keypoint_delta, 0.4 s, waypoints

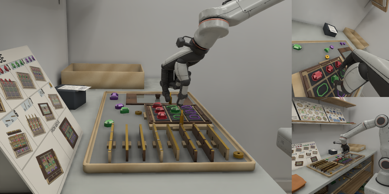R 102 251 1031, -2 100 1, -57 -2 82, 23, tips 21 35 176, 22 98 178, 9 61 105, -14 57 93, -31 57 83. Base. Camera 332, 0 23 97, 100 -2 0

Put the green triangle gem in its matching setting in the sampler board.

R406499522510499517491499482t500500500i500499500m500500500r500500500l501499501 B500500500
